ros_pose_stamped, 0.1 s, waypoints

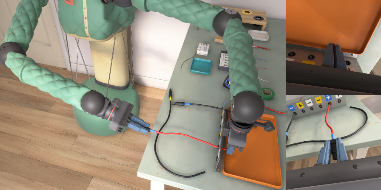R 702 589 38, -6 93 -36, 100 6 -1, 14. L 689 889 36, -1 -1 -100, 100 2 -1, 4. Camera 1258 791 761, -68 -26 -69, -35 94 -1
right_pose: {position: {x: 0.7020, y: 0.5893, z: 0.0376}, orientation: {x: -0.568, y: -0.600, z: -0.385, w: 0.412}}
right_gripper: {position: 0.0141}
left_pose: {position: {x: 0.6895, y: 0.8888, z: 0.0365}, orientation: {x: -0.701, y: -0.714, z: 0.004, w: 0.000}}
left_gripper: {position: 0.0044}

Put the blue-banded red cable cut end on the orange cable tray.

right_pose: {position: {x: 0.7011, y: 0.6107, z: 0.0368}, orientation: {x: -0.567, y: -0.601, z: -0.384, w: 0.412}}
right_gripper: {position: 0.0002}
left_pose: {position: {x: 0.6892, y: 0.9107, z: 0.0353}, orientation: {x: -0.688, y: -0.726, z: 0.002, w: 0.002}}
left_gripper: {position: 0.0000}
